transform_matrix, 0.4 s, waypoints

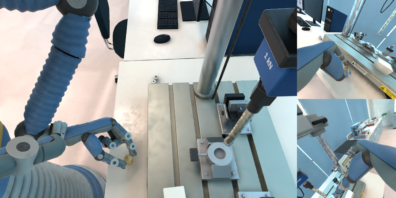R 544 -112 555, 77 26 -58, 35 -93 5, 154, tips 26 -17 196, 37 167 199, 7 168 200, -22 168 194. L 519 112 71, 63 -49 -60, -61 -79 0, 11, tips 26 -49 198, 29 -100 200, 11 -72 101, -18 -68 91. Camera 643 -105 768, -5 54 -84, 100 1 -6
right matrix: 0.527 0.355 0.773 0.544 0.245 -0.934 0.262 -0.112 0.814 0.052 -0.578 0.555; gripper: 0.154; thumb: 0.026 -0.017 0.196; index: 0.037 0.167 0.199; middle: 0.007 0.168 0.200; ring: -0.022 0.168 0.194
left matrix: 0.476 -0.613 0.630 0.519 -0.366 -0.790 -0.492 0.112 0.800 0.004 -0.600 0.071; gripper: 0.011; thumb: 0.026 -0.049 0.198; index: 0.029 -0.100 0.200; middle: 0.011 -0.072 0.101; ring: -0.018 -0.068 0.091

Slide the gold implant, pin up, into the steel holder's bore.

right matrix: 0.527 0.355 0.773 0.543 0.244 -0.934 0.262 -0.112 0.814 0.051 -0.578 0.555
left matrix: 0.493 -0.570 0.657 0.542 -0.341 -0.821 -0.457 0.110 0.800 0.002 -0.600 0.176; gripper: 0.000; thumb: 0.028 -0.061 0.195; index: 0.031 -0.089 0.197; ring: -0.018 -0.067 0.091
